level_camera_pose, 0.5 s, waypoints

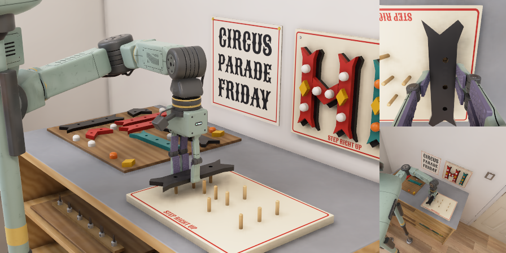R -11 489 1234, 0 100 0, -60 0 80, 44. Base. Camera 556, 0 30 95, 100 1 0
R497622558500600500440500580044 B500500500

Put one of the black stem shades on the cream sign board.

R497630558500600500439500579035
